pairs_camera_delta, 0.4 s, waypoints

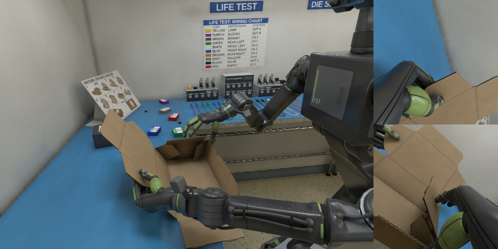R 49 59 842, -40 89 22, -87 -30 -39, 96, tips 15 -10 123, 21 99 126, 4 106 125, -12 107 122, -28 104 102. L -124 136 578, -48 -49 73, 76 -64 7, 0, tips 16 -41 124, 21 -53 126, 4 -52 125, -13 -50 122, -28 -50 109. Base. Camera 1365, -4 -93 -38

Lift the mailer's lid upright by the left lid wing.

R: position x=+0 y=+1 z=+0 rotation rx=+0.1 ry=-0.1 rz=-0.2 grip=-14 thumb thumb_x=+0 thumb_y=+3 thumb_z=+1 index index_x=+0 index_y=-5 index_z=+1 middle middle_x=+0 middle_y=+0 middle_z=+0 ring ring_x=+0 ring_y=+0 ring_z=+0 little little_x=+1 little_y=+0 little_z=-1 | L: position x=+40 y=-21 z=-1 rotation rx=-2.4 ry=-6.1 rz=+14.9 thumb thumb_x=+4 thumb_y=-34 thumb_z=-19 index index_x=-3 index_y=+22 index_z=-10 middle middle_x=+1 middle_y=+8 middle_z=-4 ring ring_x=+1 ring_y=+6 ring_z=-2 little little_x=+1 little_y=+1 little_z=+0 | base forward=+0 left=+0 turn_left=+0.0
